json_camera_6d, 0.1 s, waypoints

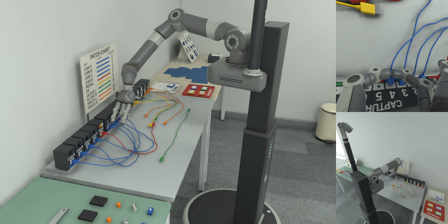R -250 41 1822, -12 97 21, -21 18 -96, 0, tips 0 -14 158, 30 118 162, 0 8 160, -30 117 162. Base. Camera 820, 1 -92 -40
{"arm": {"position": [-0.250, 0.041, 1.822], "rotation": [0.971, 0.158, -0.178, -0.206, 0.183, -0.961], "gripper": 0.000, "thumb": [0.000, -0.014, 0.158], "index": [0.030, 0.118, 0.162], "middle": [0.000, 0.008, 0.160], "ring": [-0.030, 0.117, 0.162]}, "base": [0.000, 0.000, 0.000]}

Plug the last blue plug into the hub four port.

{"arm": {"position": [-0.255, 0.046, 1.825], "rotation": [0.970, 0.160, -0.183, -0.211, 0.184, -0.960], "gripper": 0.000, "thumb": [0.000, -0.012, 0.157], "index": [0.030, 0.118, 0.162], "middle": [0.000, 0.004, 0.158], "ring": [-0.030, 0.118, 0.162]}, "base": [-0.001, 0.000, 0.000]}
